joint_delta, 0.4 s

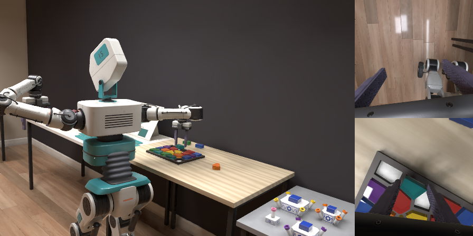R joints 83 139 -88 118 -87 85 -139, 103 -585 49, 0 0 -100, -88 -47 0, 61. L joints 142 72 -111 121 -61 106 -115, 320 320 227, 0 0 -100, 24 -97 0, 128. Torso joints 281. Base. Camera -1543 810 656, 76 -62 -19, -63 -78 5

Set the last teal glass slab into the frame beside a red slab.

R500500484503488485506492 B500500500
